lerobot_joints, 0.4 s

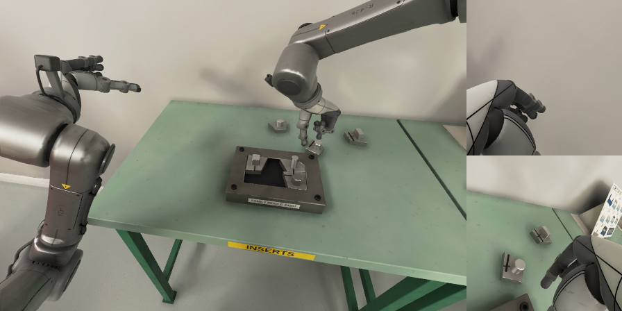R joints 119 46 -122 92 -87 81 -60, 629 -210 114, -5 -4 -100, 46 -89 1, 23, tips 14 23 134, 17 78 135, 7 47 76, -11 45 67. L joints 32 28 -8 143 -4 -92 105, 601 265 301, 83 -50 -23, -54 -83 -16, 104, tips 9 10 133, 25 -112 135, 7 -113 135, -11 -113 131. Torso joints 642. Base. Camera 139 3 488, 74 1 -67, 2 -100 0
{"right_j1.pos": 118.7, "right_j2.pos": 46.1, "right_j3.pos": -121.5, "right_j4.pos": 91.6, "right_j5.pos": -87.2, "right_j6.pos": 80.9, "right_j7.pos": -59.6, "right_grip.pos": 22, "right_thumb_x.pos": 14.1, "right_thumb_y.pos": 23.4, "right_thumb_z.pos": 134.2, "right_index_x.pos": 16.7, "right_index_y.pos": 77.9, "right_index_z.pos": 135.3, "right_middle_x.pos": 6.6, "right_middle_y.pos": 46.6, "right_middle_z.pos": 76.2, "right_ring_x.pos": -11.3, "right_ring_y.pos": 45.2, "right_ring_z.pos": 67.0, "left_j1.pos": 32.0, "left_j2.pos": 28.1, "left_j3.pos": -8.3, "left_j4.pos": 143.4, "left_j5.pos": -3.6, "left_j6.pos": -91.9, "left_j7.pos": 105.4, "left_grip.pos": 100, "left_thumb_x.pos": 8.8, "left_thumb_y.pos": 9.9, "left_thumb_z.pos": 133.1, "left_index_x.pos": 24.9, "left_index_y.pos": -112.5, "left_index_z.pos": 134.8, "left_middle_x.pos": 6.5, "left_middle_y.pos": -112.5, "left_middle_z.pos": 135.3, "left_ring_x.pos": -11.3, "left_ring_y.pos": -113.2, "left_ring_z.pos": 131.3, "t1.pos": 642.4, "forward.pos": 0.0, "left.pos": 0.0, "turn_left.pos": 0.0}

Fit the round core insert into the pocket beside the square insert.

{"right_j1.pos": 115.7, "right_j2.pos": 58.6, "right_j3.pos": -124.3, "right_j4.pos": 104.3, "right_j5.pos": -117.9, "right_j6.pos": 58.3, "right_j7.pos": -50.7, "right_grip.pos": 23, "right_thumb_x.pos": 14.5, "right_thumb_y.pos": 22.5, "right_thumb_z.pos": 134.2, "right_index_x.pos": 16.4, "right_index_y.pos": 78.6, "right_index_z.pos": 135.4, "right_middle_x.pos": 6.6, "right_middle_y.pos": 46.7, "right_middle_z.pos": 79.8, "right_ring_x.pos": -11.3, "right_ring_y.pos": 43.2, "right_ring_z.pos": 71.0, "left_j1.pos": 32.0, "left_j2.pos": 28.1, "left_j3.pos": -8.3, "left_j4.pos": 143.4, "left_j5.pos": -3.7, "left_j6.pos": -91.8, "left_j7.pos": 105.4, "left_grip.pos": 100, "left_thumb_x.pos": 8.8, "left_thumb_y.pos": 9.9, "left_thumb_z.pos": 133.1, "left_index_x.pos": 24.9, "left_index_y.pos": -112.5, "left_index_z.pos": 134.8, "left_middle_x.pos": 6.5, "left_middle_y.pos": -112.5, "left_middle_z.pos": 135.3, "left_ring_x.pos": -11.3, "left_ring_y.pos": -113.2, "left_ring_z.pos": 131.3, "t1.pos": 642.8, "forward.pos": -0.1, "left.pos": -0.1, "turn_left.pos": 0.0}
